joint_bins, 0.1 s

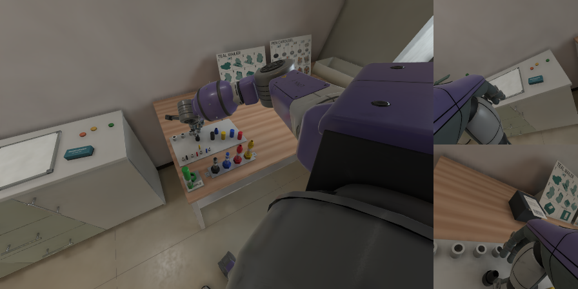R joints 91 50 -103 86 41 -70 107, 542 -349 66, -1 0 -100, 61 -80 -1, 34, tips 15 22 124, 23 71 125, 6 71 126, -10 40 66. L joints 96 60 -38 117 73 -106 44, 447 265 445, 0 0 -100, -100 0 0, 96, tips 15 12 123, 21 -106 124, 4 -106 125, -13 -107 122. Torso joints 496. Base. Head -45 50. Camera 104 -54 577, 45 -45 -77, -71 -71 0

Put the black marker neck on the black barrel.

128 128 128 128 128 128 128 91 128 128 128 128 128 128 128 128 128 128 128 128 128 128 128 128 128 128 128 255 128 128 128 128 128 128 128 128 128 128 128 128 128 128 128 128 128 128
